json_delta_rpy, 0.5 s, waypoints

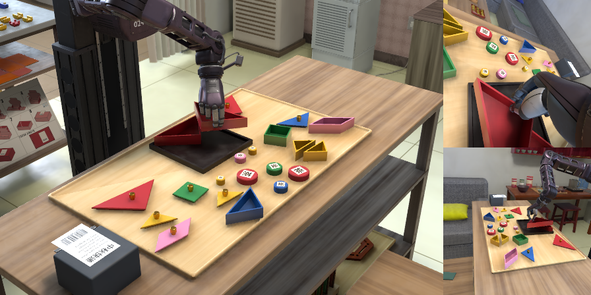R 483 -124 78, -6 7 -100, 67 -74 -9, 0, tips 11 34 104, 19 43 105, 5 44 105, -9 35 47, -18 35 43. Base. Camera 1380 -1233 838, -54 67 -51, 79 62 -1

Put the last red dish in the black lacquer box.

{"arm": {"position": {"x": 0.5, "y": 1.5, "z": -18.0}, "rotation": {"roll": 0.2, "pitch": -0.6, "yaw": -6.6}, "thumb": {"thumb_x": 7.2, "thumb_y": 36.0, "thumb_z": -24.5}, "index": {"index_x": -5.0, "index_y": -18.9, "index_z": -11.0}, "middle": {"middle_x": -1.8, "middle_y": -17.2, "middle_z": -11.8}, "ring": {"ring_x": 0.8, "ring_y": -0.7, "ring_z": 0.7}, "little": {"little_x": 0.9, "little_y": -1.8, "little_z": 1.6}}, "base": {"forward": -0.1, "left": 0.0, "turn_left": 0.0}}
